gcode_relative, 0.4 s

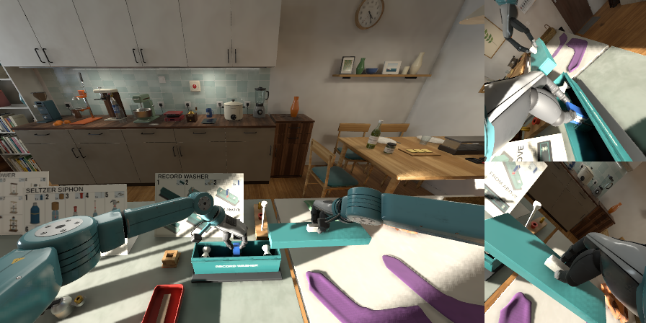R 509 -273 225, 0 0 -100, 100 0 0, 11, tips 15 33 124, 21 58 126, 5 59 125. L 500 6 143, 0 -3 -100, 0 100 -3, 9, tips 15 -29 124, 15 -62 126, 7 -45 63. Base. Camera 141 -3 685, 88 -3 -48, -3 -100 0

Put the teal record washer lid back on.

T1 G91 G1 X0.0 Y0.0 Z0.0 A0.0 B0.0 C0.0 S0.0
T2 G91 G1 X-2.0 Y-0.4 Z-19.2 A-0.1 B-2.0 C0.0 S0.0
